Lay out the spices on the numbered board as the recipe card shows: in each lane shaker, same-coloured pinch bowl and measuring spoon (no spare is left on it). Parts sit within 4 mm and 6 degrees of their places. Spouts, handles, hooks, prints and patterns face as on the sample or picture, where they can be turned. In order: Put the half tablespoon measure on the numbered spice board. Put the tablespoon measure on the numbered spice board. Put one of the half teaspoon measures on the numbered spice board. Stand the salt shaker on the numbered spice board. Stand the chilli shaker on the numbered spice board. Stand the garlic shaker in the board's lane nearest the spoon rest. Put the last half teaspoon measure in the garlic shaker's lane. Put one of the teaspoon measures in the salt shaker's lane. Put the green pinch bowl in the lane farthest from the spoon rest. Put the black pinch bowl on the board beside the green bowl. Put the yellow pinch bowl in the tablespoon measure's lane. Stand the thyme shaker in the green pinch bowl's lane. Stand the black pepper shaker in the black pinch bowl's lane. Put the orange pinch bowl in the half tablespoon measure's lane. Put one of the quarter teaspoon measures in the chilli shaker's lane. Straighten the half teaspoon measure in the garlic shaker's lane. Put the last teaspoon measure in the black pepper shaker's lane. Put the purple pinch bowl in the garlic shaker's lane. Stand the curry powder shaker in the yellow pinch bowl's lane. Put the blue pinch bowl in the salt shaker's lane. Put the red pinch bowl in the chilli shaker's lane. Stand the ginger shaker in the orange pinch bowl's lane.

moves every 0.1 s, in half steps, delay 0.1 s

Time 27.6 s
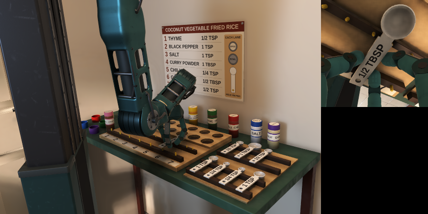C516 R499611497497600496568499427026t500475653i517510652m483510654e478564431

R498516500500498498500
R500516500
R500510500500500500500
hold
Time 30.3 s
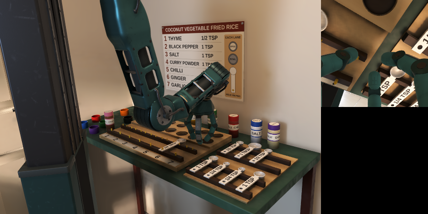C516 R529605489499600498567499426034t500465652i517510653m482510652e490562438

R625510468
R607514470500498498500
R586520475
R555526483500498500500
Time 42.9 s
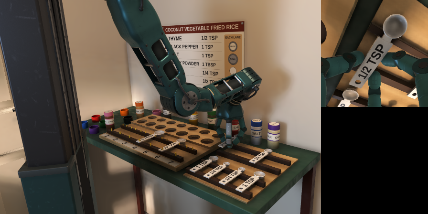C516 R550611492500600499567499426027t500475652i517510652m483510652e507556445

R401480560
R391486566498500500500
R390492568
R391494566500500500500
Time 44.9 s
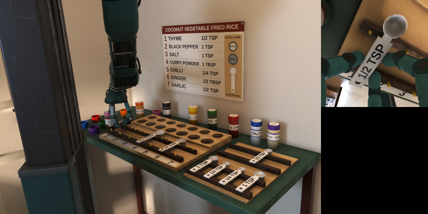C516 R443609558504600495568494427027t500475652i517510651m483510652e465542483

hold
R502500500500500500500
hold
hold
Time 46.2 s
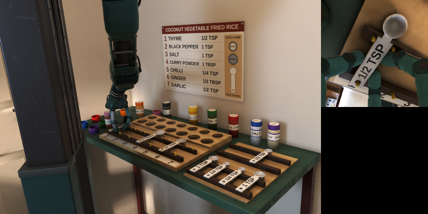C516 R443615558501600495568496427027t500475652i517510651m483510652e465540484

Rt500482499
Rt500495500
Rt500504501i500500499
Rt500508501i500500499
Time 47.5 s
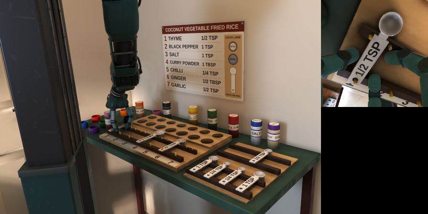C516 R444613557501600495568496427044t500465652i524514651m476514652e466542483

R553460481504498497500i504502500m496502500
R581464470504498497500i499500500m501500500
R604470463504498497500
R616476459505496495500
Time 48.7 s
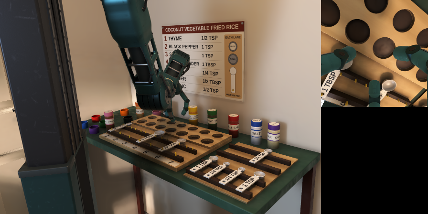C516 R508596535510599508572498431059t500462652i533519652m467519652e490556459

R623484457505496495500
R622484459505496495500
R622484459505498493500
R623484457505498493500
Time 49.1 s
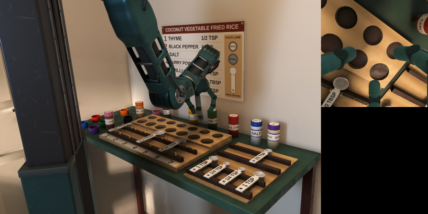C516 R535593525514598513574498433059t500462652i533519652m467519652e500554457

R621486457505496493500
R620488459505496493500
R614492462505498495500
R595502466503498494500
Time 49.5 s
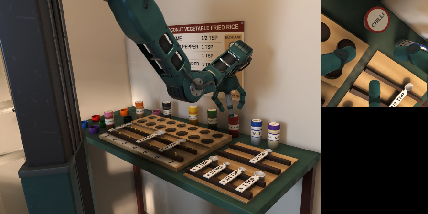C516 R562590516518597517576497435059t500462652i533519652m467519652e514549456

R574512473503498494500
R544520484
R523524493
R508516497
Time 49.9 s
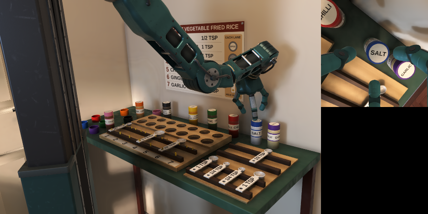C516 R579592511521596520577497436059t500462652i533519652m467519652e524543454

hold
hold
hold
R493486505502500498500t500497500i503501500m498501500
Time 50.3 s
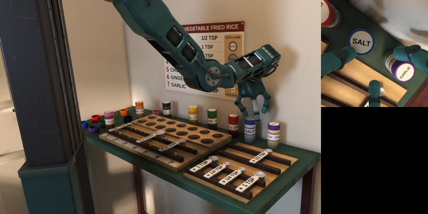C516 R580594510521596520576496436059t500462652i533519652m467519652e524542454

R486474514505500495500t500496500m497502500
R481478524507500493500
R478494527507500491500
R485512522505500493500
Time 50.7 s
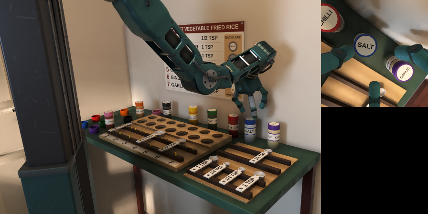C516 R578590513524594523576496435065t500459652i535520652m465520652e521544454

R493522511502500496500
R497518506
R500506502502500500500
hold
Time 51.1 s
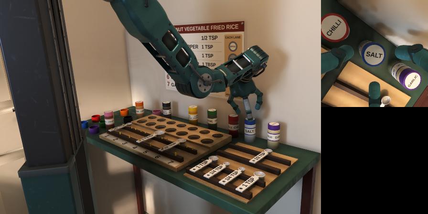C516 R575593516528593525576495435066t500459652i535520652m464521652e518547454

R500500498
R500502500t500503500i498499500m502499500
R504516502t500505500i496498500m504498500
R506530503t500505500
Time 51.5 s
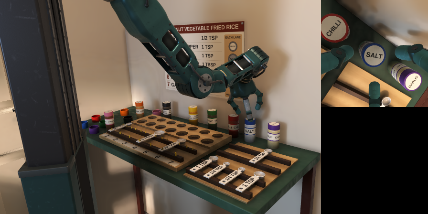C516 R575594516527593526576495435066t500459652i535520652m464521652e518547454

R507538505t500505500i496498500m504498500
R507542505t500505500i496498500m504498500
R505536505t500505500i496498500
R504528502t500505500i496498500m503498500
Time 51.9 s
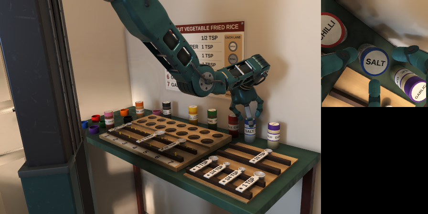C516 R577601517527593526576495435054t500466652i531518652m469518652e519545455

R502514502t500505500i496498500m503498500
Rt500505500i496498500m503498500
Rt500505500i496498500m503498500
Rt500501500i499499500m503498501
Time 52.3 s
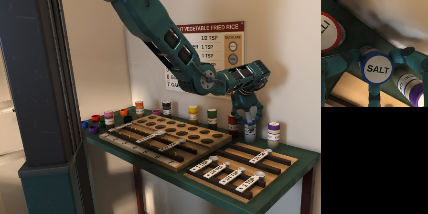C516 R578605518527593526576495435044t500472653i527515652m472516652e520545456

Rt500499500i501500500m503498501
Rm504498501
Rt500507498i493496498m505497498
Rt500512496i487492495m510494495
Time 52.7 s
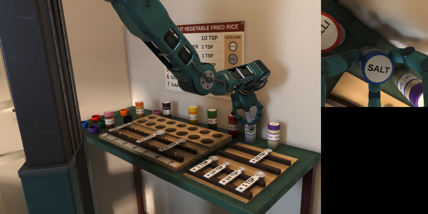C516 R578605518527593526576495435042t500472653i527516653m476514653e520545456

Ri486492495m510494495
Rt500511496i486492495m511494495
Rt500510496
Ri487493495
hold
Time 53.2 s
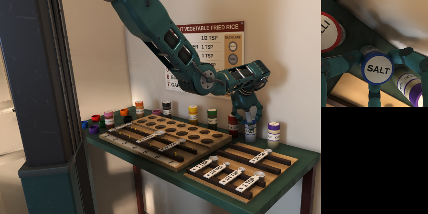C516 R578605518527593526576495435038t500474652i525515652m477513652e520545456

hold
R494484499498500500500
R484466498
R462458499496504501500
R439460500494508503500t500511496i486493494m511494495
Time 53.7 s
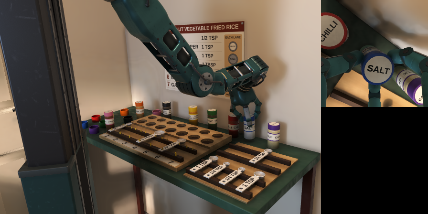C516 R575600518527593524576495435038t500474652i525515652m477513652e519546455

R422466508494510501500t500512495i484492493m513493494
R413474521494510501500t500514494i482491492m515492493
R406482538496512501500i482490492m516491492
R404488556500514502500i482491492
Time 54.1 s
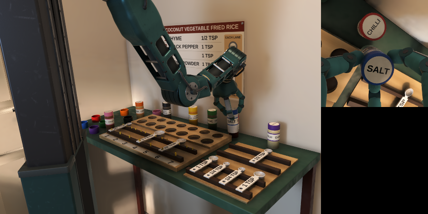C516 R558594521528594518571492430038t500474652i525514652m477513652e508552454

R404490570502514502500t500514494i482491492m515491493
R403492578504514501500i482491492
R405492582504514501500i482491492
R404494584504514501500i481491492
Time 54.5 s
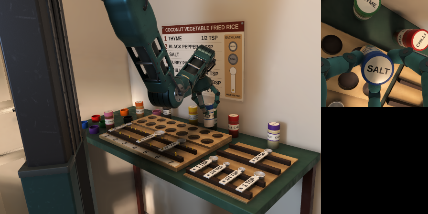C516 R536592536529594516563494422037t500474652i525514652m477513652e498554459

R404494586504514501500i481491492
R406496587504512501500i481491492
R409498583504512501500i481491492
R413504577502512500500i481491492
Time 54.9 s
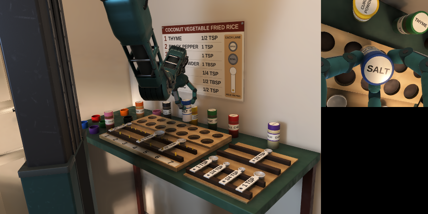C516 R516591555530594515554495416037t500474652i525514652m477513652e490551469

R429512563502510500500i481491492
R447518548504508501500i481491492
R468524528i481491492
R486526512502502500500i481491492
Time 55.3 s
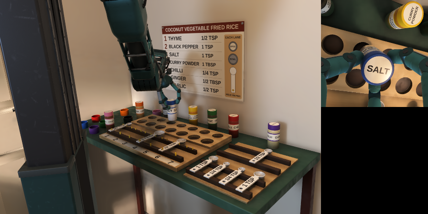C516 R502594568532594514548496412037t500474652i525514652m477513652e483545479

R496516503i481492492
R500504500i481492492
Ri481492492
Ri481492492
Ri481492492
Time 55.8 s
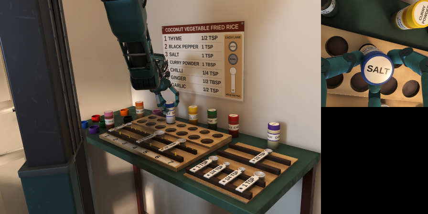C516 R500597569532594514548497412037t500474652i525514652m477513652e482544480

R502500500500500502500i481492492
R504502501499500504500i481492492
R504506501i481492492
R500510498i481492492
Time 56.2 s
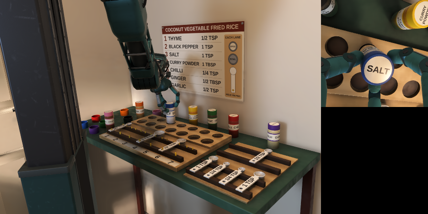C516 R501598569530594514548498412037t500474652i525514652m477513652e483544480

R498510498t500515494i481492492
R498510500i481492492
R500510500i481492492
R500508500i480492492
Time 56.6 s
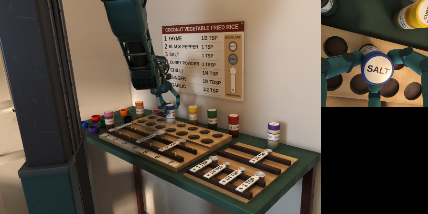C516 R501600569530594514548497412037t500475652i525514652m477513652e483544480

Ri480492492
Ri480492492
Ri480493492
Rt500514494i481493492m514492494
Rt500507498i491497497m507496498
R500500500t500499500i500500501m500500501
Ri501500500m499500500
R502500500t500498500i501501500m499501500
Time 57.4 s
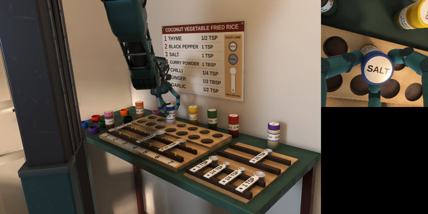C516 R501601569530594514548498412040t500473652i526515653m476514653e483544480

R502488500i501501499m498501499
R502472500t500497500i502501500m497502500
R504460497500498500500t500490500i508504500m492505500
R513454492500494500500t500488500i509505500m490506500
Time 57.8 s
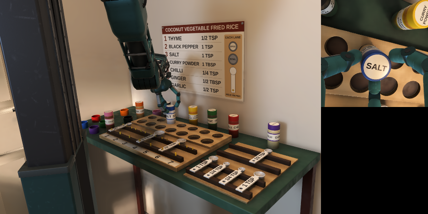C516 R501597569530594514548498412045t500470652i528516652m473515652e483544480

R533458480498484498500t500490500i507504500
R555468465495472495500
R577480452491460495500m498501500
R596488442489452493500
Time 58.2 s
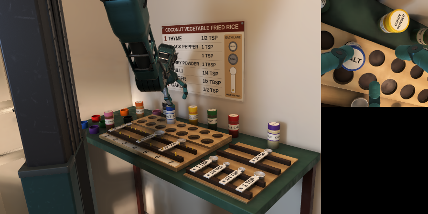C516 R510589563530594516561494421066t500459653i536521652m465520652e487546478

R605494435489448491500
R606496433489446491500
R605498435489446491500
R607498435487446488500
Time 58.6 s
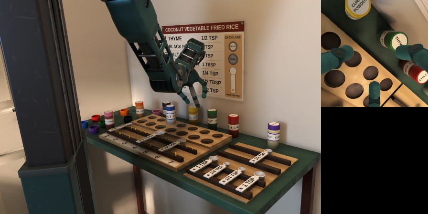C516 R533587549529593521586484452066t500459653i536521652m464521652e499546473

R603502437487448488500
R597504440489450489500
R581510448491458489500
R566516458491466491500
